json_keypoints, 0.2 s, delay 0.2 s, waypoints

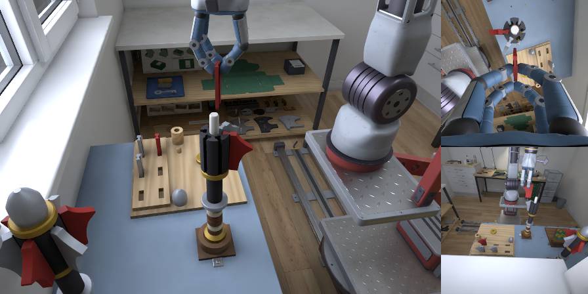R 702 82 443, 0 2 -100, 96 -28 -1, 2, tips 18 -7 146, 18 11 145, -18 4 146, -18 -7 146. Base. Camera 790 617 686, -13 -77 -63, -99 16 1
{"arm": {"points": [702.3, 80.3, 562.8, 691.1, 85.4, 442.9, 712.2, 79.2, 442.7], "thumb": [18.4, -7.1, 145.7], "index": [18.4, 10.9, 145.4], "middle": [-18.4, 3.5, 145.9], "ring": [-18.4, -7.1, 145.7]}, "base": [0.0, 0.0, 0.000]}

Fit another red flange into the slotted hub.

{"arm": {"points": [734.5, 91.7, 552.8, 724.0, 91.6, 432.8, 743.7, 95.0, 432.8], "thumb": [18.4, 2.8, 141.0], "index": [18.4, -4.9, 138.2], "middle": [-18.4, -13.3, 136.5], "ring": [-18.4, 9.6, 137.4]}, "base": [0.0, 0.1, 0.000]}
